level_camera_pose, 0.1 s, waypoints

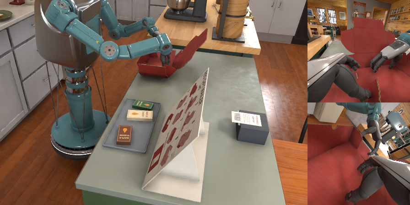R 98 722 1449, 11 99 -1, 19 -1 98, 76, tips 15 1 125, 21 92 126, 4 91 125. L 74 686 1588, -7 71 -70, -99 0 11, 75, tips 14 -2 124, 21 -92 125, 4 -92 126. Base. Camera 739, 2 56 83, 100 -4 0
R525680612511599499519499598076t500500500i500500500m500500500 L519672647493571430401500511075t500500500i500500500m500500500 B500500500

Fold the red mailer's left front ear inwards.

R524685612511599500519498598060t500513500i500494500m500497500 L517672643495570429400500508075t503500500
